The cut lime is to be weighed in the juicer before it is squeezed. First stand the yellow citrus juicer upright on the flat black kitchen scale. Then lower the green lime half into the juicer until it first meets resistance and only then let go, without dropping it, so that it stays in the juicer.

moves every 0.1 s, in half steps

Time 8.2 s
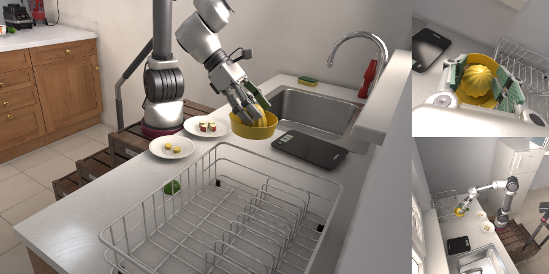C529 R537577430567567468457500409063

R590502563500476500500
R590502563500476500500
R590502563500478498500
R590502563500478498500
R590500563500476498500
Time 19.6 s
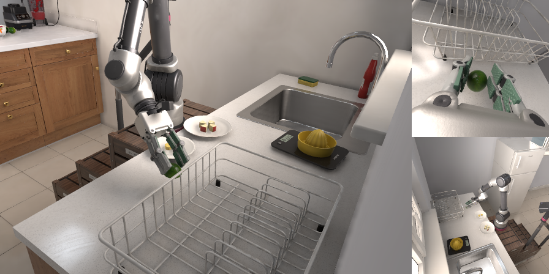C529 R484605415550560438423498436043

R521392508503484512500
R535394515503482514500
R556406524504482517500
R575424534504480519500
R590448541504478517500
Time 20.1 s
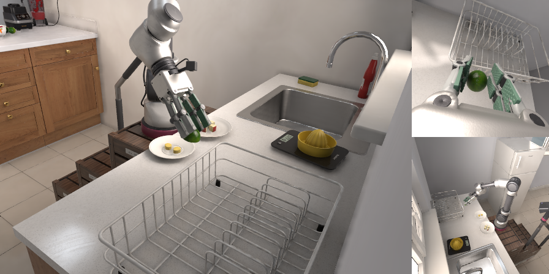C529 R498583421550571450437491423043

R598468548504478517500
R600486550505478515500
R601496552505480515500
R601502552505480515500
R601504552505480513500
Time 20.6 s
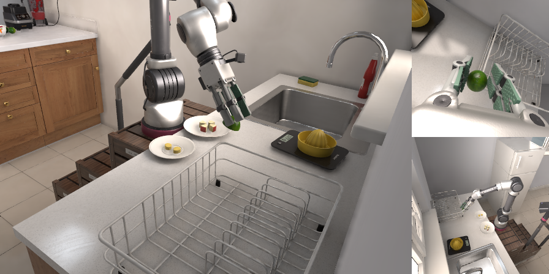C529 R525581433547580463455486412043

R599506552505480513500
R599506552505480515500
R599506552507480515500
R599508552507480513500
R599506552507480513500
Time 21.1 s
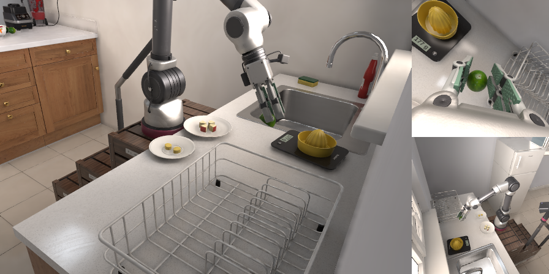C529 R553583445540588475473485405043

R599506552507480515500
R597508552507480515500
R597508552507480515500
R597508552507480515500
R598508550507480513500
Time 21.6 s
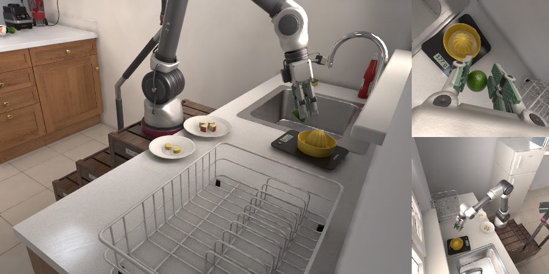C529 R580585458530594486493487401043

R596508550507480513500
R596510550507480515500
R596514550507480515500
R592522547507478515500
R572550539508476519500
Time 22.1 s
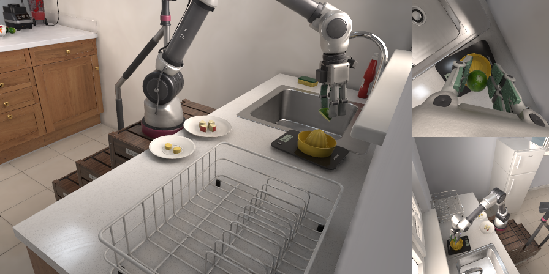C529 R606590471518598495513493401043

R548578527508476519500
R523582514506478517500
R506566505505484511500
R498536502504492504500
R498510500
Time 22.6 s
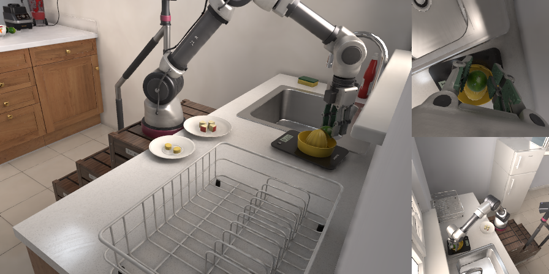C529 R610606473507600502528500404043

R498496500500500500500
hold
hold
R498500500
R498504498
R498506498
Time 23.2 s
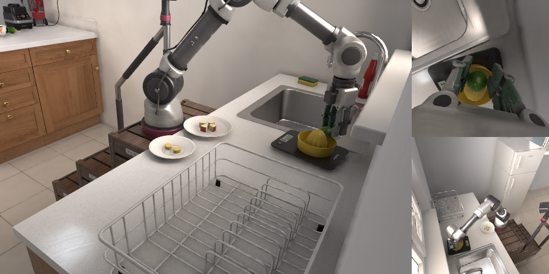C529 R610607473506600502528500404043

R498504498
R498504498
R498504498500500502500
R500504500
R500504502
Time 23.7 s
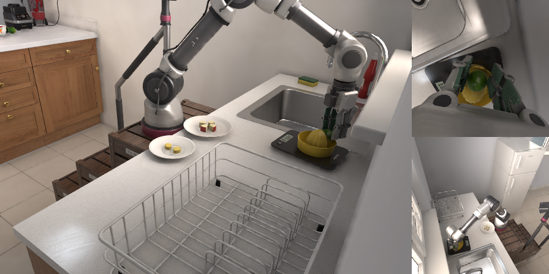C529 R611609472505600502528500404043

R498502502
R498502500
R498502500
R498502502
R498500502
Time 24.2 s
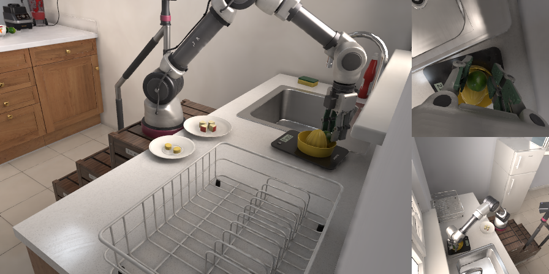C529 R611611472505600502528500404043

R498502500
R498502500
R498502502
R498496502
hold
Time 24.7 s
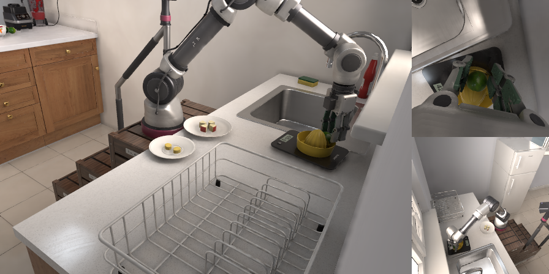C529 R610611472505600502528500404043

hold
hold
hold
hold
R498496500500500500512
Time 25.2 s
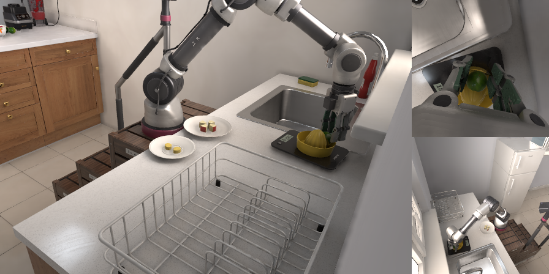C529 R610611472505600502528500404043

hold
R498498502
hold
hold
hold
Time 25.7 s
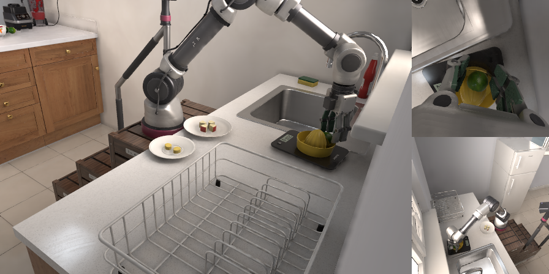C529 R610611472505600502528500404055

R500494500
R498474500
R498448502498500498509
R492424499501500494500
R484414496503498490522
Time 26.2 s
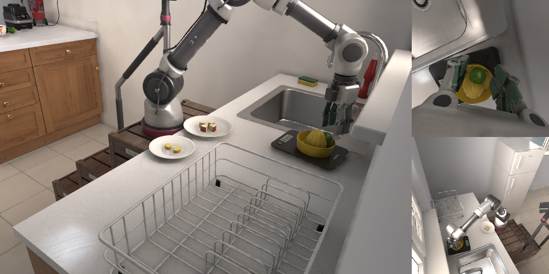C529 R610602472507600502528500404055

R467416491506498480500
R451424487509500471535
R443432482509500467500
R443438482512500465510
R447446485511500467500
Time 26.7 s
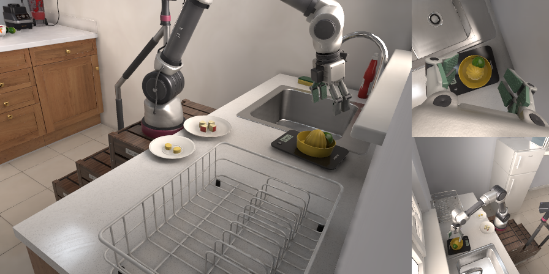C529 R598583469533594509528499404099

R453454485509500473500
R471470491504500484500
R488486499501500494500
hold
R500498502
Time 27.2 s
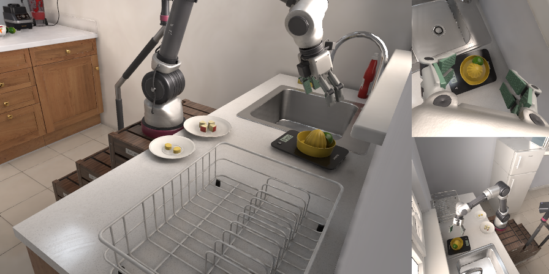C529 R592577467546588512528499404100

hold
hold
hold
hold
hold
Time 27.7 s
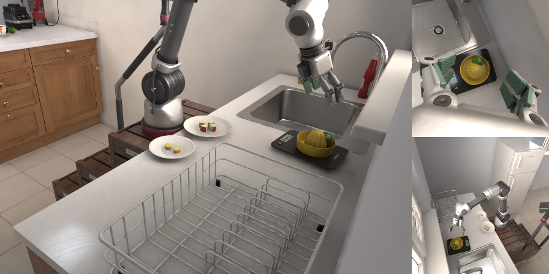C529 R592577467545588512528499404100

hold
hold
